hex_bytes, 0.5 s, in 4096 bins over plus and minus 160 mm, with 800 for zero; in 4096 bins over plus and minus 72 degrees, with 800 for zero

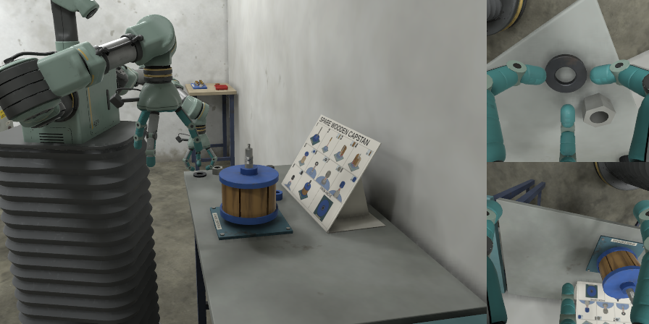R -180 272 953, 0 100 0, 12 0 99, 142, tips 0 -82 147, 71 41 147, -71 41 147. L -178 570 1717, 0 100 1, -17 -1 98, 52, tips 0 34 135, 29 -17 135, -29 -17 135. Base. Camera 599, 0 30 95, 100 0 0

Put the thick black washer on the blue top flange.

8008008008008008000008008008008008008008008008008067F2844800800800A24800800800800800800800800800800800800
